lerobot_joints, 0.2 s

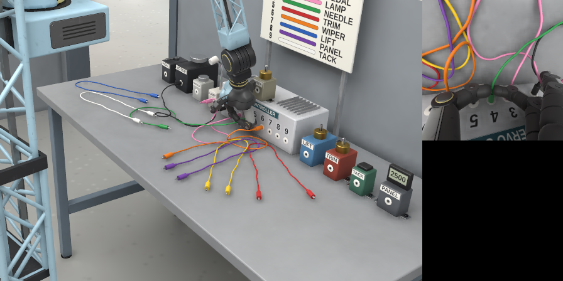R joints -3 75 -10 93 -69 -22 -8, 775 -5 35, 31 19 -93, 11 97 23, 1, tips 0 -14 157, 30 104 172, 0 10 160, -30 106 171. Torso joints 805. Camera -596 -1159 866, 65 61 -45, 70 -72 4
{"j1.pos": -3.0, "j2.pos": 75.4, "j3.pos": -10.3, "j4.pos": 93.2, "j5.pos": -69.4, "j6.pos": -21.6, "j7.pos": -7.8, "grip.pos": 0, "thumb_x.pos": 0.0, "thumb_y.pos": -14.0, "thumb_z.pos": 157.5, "index_x.pos": 30.3, "index_y.pos": 104.2, "index_z.pos": 172.1, "middle_x.pos": 0.0, "middle_y.pos": 10.0, "middle_z.pos": 159.8, "ring_x.pos": -30.3, "ring_y.pos": 106.2, "ring_z.pos": 170.8, "t1.pos": 804.9}

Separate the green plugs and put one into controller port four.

{"j1.pos": -3.1, "j2.pos": 75.4, "j3.pos": -10.3, "j4.pos": 93.3, "j5.pos": -68.9, "j6.pos": -21.3, "j7.pos": -7.6, "grip.pos": 14, "thumb_x.pos": 0.0, "thumb_y.pos": -25.0, "thumb_z.pos": 158.5, "index_x.pos": 30.3, "index_y.pos": 120.2, "index_z.pos": 161.1, "middle_x.pos": 0.0, "middle_y.pos": 23.0, "middle_z.pos": 159.8, "ring_x.pos": -30.3, "ring_y.pos": 118.2, "ring_z.pos": 162.8, "t1.pos": 805.0}
